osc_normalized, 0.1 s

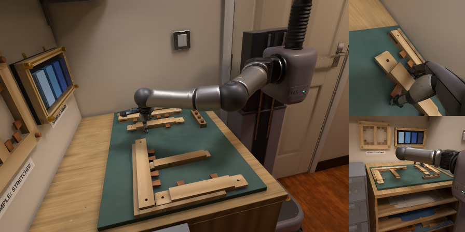R 7 -631 29, -3 0 -100, -100 1 3, 58, tips 12 3 106, 18 74 106, 3 75 105, -10 76 102. Base. Camera 749 -624 449, -87 14 -46, 20 98 -8

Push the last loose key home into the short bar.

[0.000, 0.000, 0.000, 0.000, 0.000, 0.000, -0.08, 0.000, 0.000, 0.000, -0.002, -0.011, -0.002, 0.000, 0.000, 0.000, -0.001, -0.009, 0.000, 0.000, 0.000, 0.000]
